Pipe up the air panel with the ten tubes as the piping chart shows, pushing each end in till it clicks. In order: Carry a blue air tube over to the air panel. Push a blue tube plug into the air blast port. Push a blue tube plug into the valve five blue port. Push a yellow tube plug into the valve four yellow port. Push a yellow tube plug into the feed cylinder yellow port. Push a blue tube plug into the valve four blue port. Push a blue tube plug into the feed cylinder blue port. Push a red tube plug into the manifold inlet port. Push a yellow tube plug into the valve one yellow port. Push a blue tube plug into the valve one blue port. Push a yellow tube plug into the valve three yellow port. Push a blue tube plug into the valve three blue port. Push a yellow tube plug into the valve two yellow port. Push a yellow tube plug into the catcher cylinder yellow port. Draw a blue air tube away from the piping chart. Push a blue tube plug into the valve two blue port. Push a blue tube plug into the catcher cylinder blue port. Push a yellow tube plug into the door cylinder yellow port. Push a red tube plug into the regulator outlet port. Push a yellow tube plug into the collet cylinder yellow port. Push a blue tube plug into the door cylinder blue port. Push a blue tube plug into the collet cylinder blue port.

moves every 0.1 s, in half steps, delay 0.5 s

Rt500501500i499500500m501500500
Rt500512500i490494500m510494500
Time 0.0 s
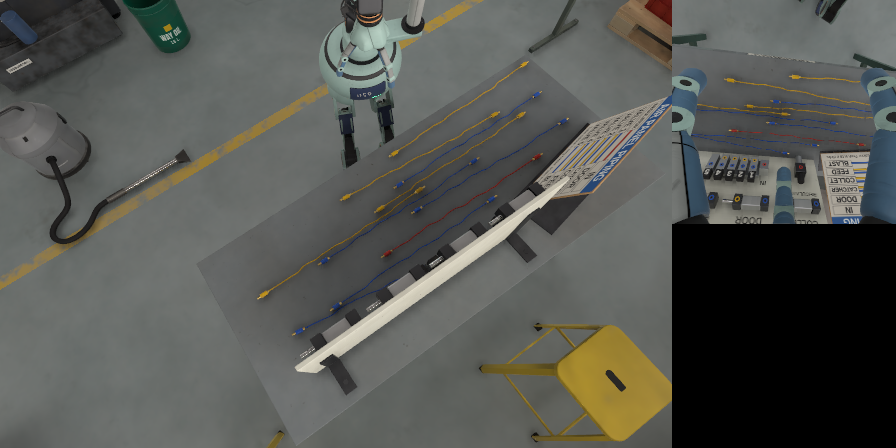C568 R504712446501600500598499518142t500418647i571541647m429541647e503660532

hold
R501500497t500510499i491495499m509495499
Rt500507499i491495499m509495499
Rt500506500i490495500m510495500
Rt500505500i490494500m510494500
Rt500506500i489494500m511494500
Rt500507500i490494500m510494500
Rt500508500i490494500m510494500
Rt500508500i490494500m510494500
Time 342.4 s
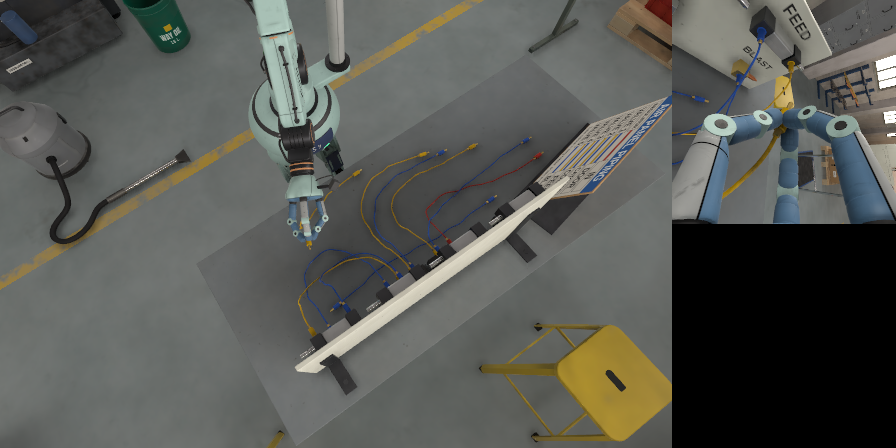C568 R464733333509539409416453471005t500490644i507503643m491512646e449644447

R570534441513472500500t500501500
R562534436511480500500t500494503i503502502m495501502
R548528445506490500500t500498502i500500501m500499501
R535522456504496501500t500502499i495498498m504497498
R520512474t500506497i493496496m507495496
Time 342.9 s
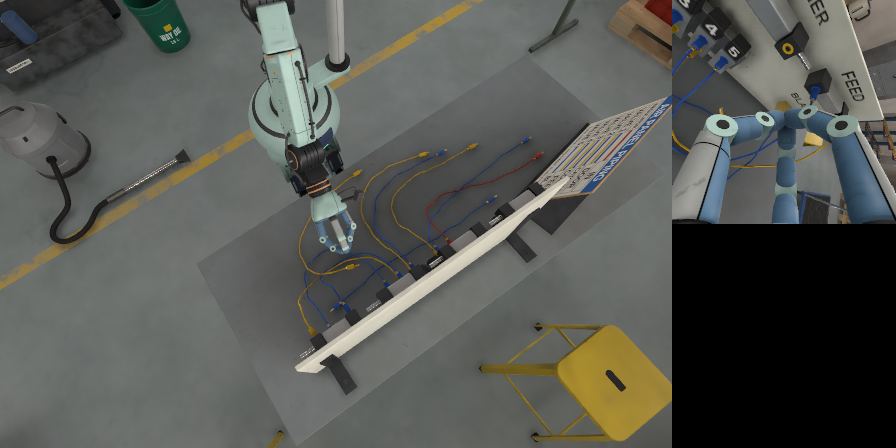C568 R485742326535553423431460440000t500493643i507504644m494506643e451647437

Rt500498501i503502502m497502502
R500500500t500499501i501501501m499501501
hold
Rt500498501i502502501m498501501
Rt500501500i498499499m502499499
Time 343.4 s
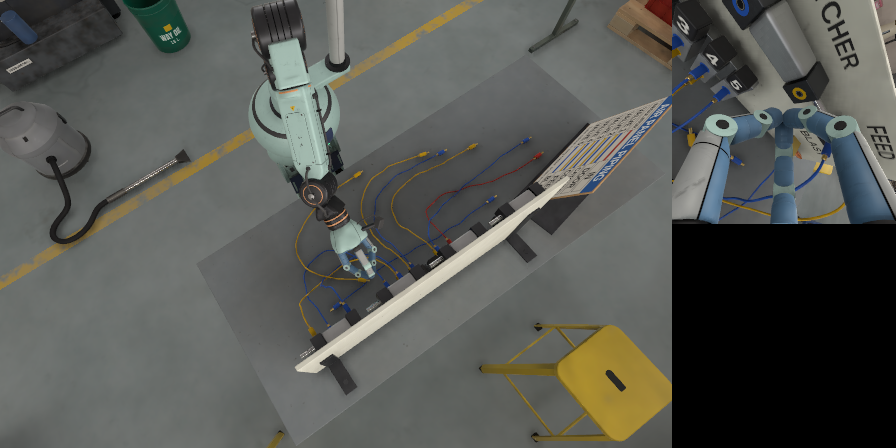C568 R498749312544559432439464429000t500491644i506503644m493504644e456656420

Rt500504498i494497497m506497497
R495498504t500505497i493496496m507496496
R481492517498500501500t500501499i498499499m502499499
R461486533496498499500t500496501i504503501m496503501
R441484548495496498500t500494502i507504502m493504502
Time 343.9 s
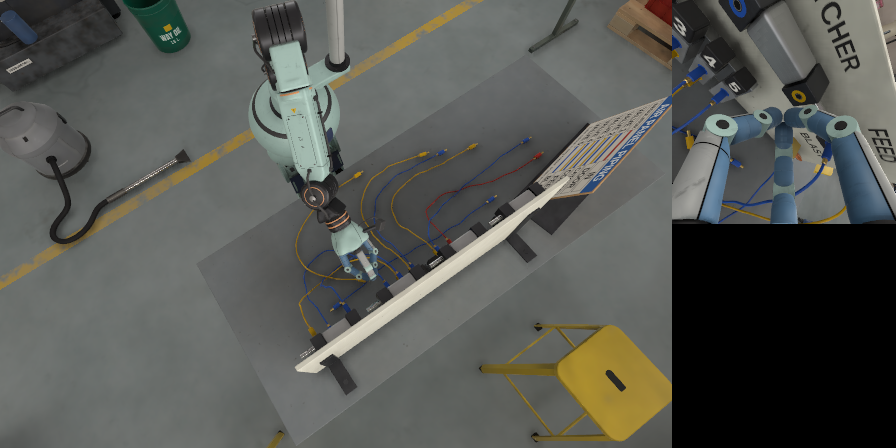C568 R498749311544559432439464429004t500489646i508505645m491505645e457657419

R424488556495492498500i506504502m494504502
R415502560496488499500
R410518557496484501500
R409534553499482503500
R410546551499480504500
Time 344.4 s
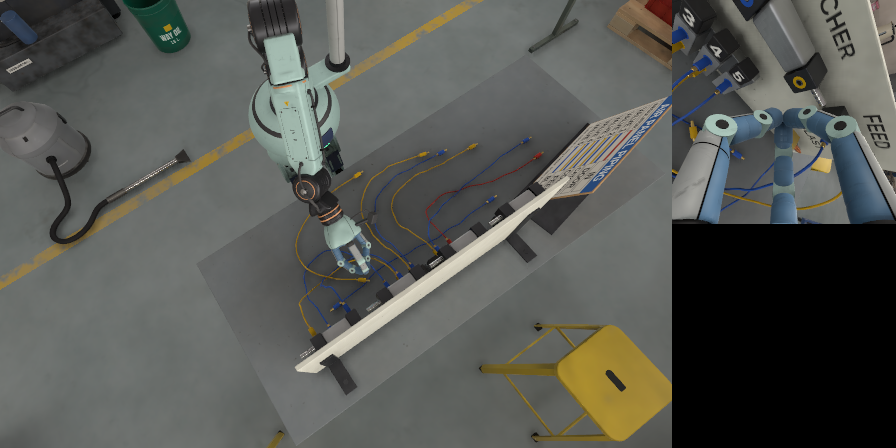C568 R492747317545557431440463430004t500489645i508504645m492504645e454654422

R413554548501480504500
R414560545501482502500
R418566544501486502500
R422570542503488501500
R429574540503488501500
